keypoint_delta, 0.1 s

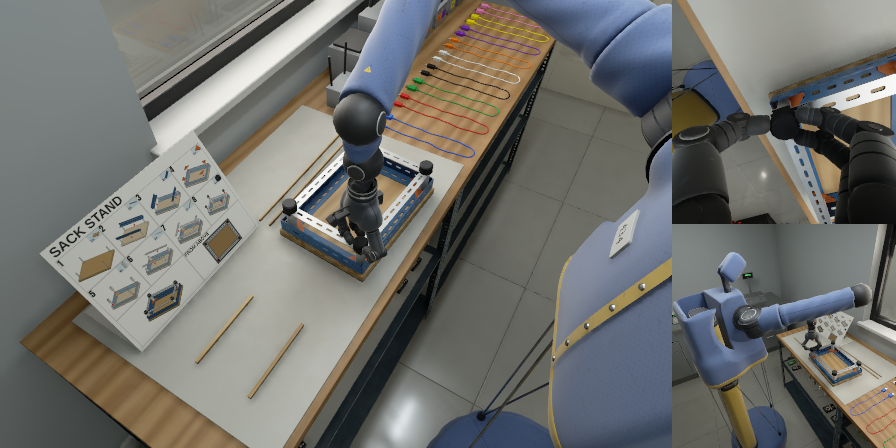R 39 878 661, 0 100 0, -52 0 86, 26, tips 0 -26 159, 15 22 160, -15 23 160. Base. Camera 987, -2 77 64, 100 2 0

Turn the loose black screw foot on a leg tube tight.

R499500500481500509521500492t500507497i500494498m500494498 B500500500
